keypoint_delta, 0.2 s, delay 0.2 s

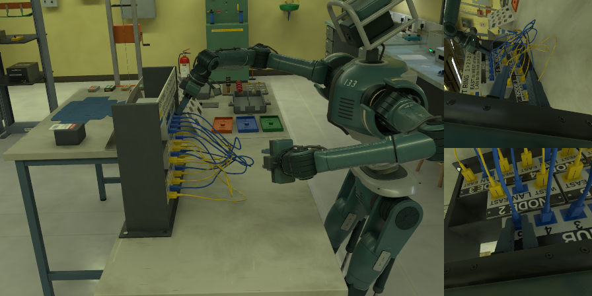R -167 473 1579, -53 85 1, -1 1 -100, 13. L 107 500 1178, -33 30 89, 4 95 -31, 30. Base. Camera 1615, -1 37 93, 100 3 0

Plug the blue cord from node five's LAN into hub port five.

R499502501496498487497498513 L497501500500501500500501500 B500500500
